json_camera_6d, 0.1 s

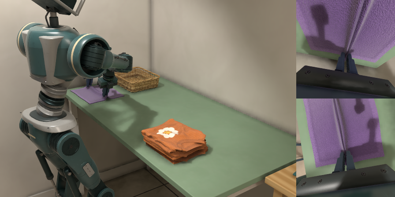R -259 -26 2131, -22 75 62, 82 -21 54, 7. L -386 -92 2307, -21 75 62, -82 20 -53, 8. Base. Camera 1579, -1 -93 -36
{"right": {"position": [-0.259, -0.026, 2.131], "rotation": [-0.534, -0.623, 0.571, 0.817, -0.207, 0.538], "gripper": 0.007}, "left": {"position": [-0.386, -0.092, 2.307], "rotation": [0.525, 0.624, -0.579, -0.825, 0.205, -0.527], "gripper": 0.008}, "base": [0.000, 0.000, 0.000]}

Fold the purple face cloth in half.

{"right": {"position": [-0.255, -0.040, 2.121], "rotation": [-0.537, -0.620, 0.571, 0.817, -0.215, 0.535], "gripper": 0.007}, "left": {"position": [-0.383, -0.106, 2.297], "rotation": [0.526, 0.624, -0.578, -0.824, 0.206, -0.528], "gripper": 0.009}, "base": [0.000, 0.000, 0.000]}
